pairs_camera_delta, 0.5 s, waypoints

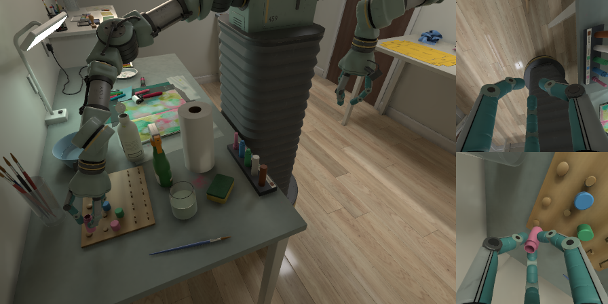R -373 180 679, -23 92 32, 93 11 36, 18, tips 0 -16 146, 16 9 146, -15 9 146. L 362 -164 783, 0 76 65, -80 39 -46, 28, tips 0 22 147, 19 -11 147, -19 -11 146. Base. Camera 648, 0 -77 -64

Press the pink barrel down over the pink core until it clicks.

R: position x=+117 y=-70 z=-5 rotation rx=+16.8 ry=-41.0 rz=-17.4 grip=-15 thumb thumb_x=+0 thumb_y=+9 thumb_z=-4 index index_x=-13 index_y=-7 index_z=-6 middle middle_x=+13 middle_y=-7 middle_z=-7 | L: position x=+0 y=+0 z=+0 rotation rx=-0.1 ry=+0.0 rz=+0.0 grip=+1 index index_x=+1 index_y=+0 index_z=-1 middle middle_x=+0 middle_y=+0 middle_z=+0 | base forward=+0 left=+0 turn_left=+0.0
